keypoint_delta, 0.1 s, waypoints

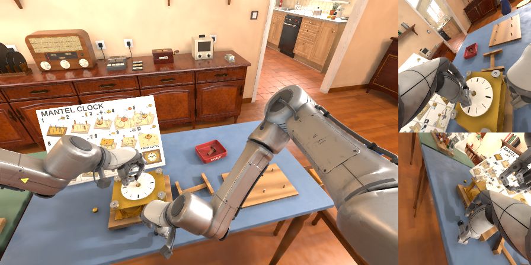R -134 613 295, -7 100 5, -85 -9 52, 14, tips 16 29 122, 17 72 124, 6 47 80, -11 43 72. L -204 499 410, 2 100 10, -56 9 -82, 2, tips 18 -37 121, 19 -63 123, 7 -48 68, -11 -46 61. Base. Camera 632, 0 61 79, 100 0 0

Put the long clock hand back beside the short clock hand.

R501516501500500499500500500t500500500i500500500m501500499r500500499 L500507502503500501497501494t500495499i500505498m500500500r500500500 B500500500
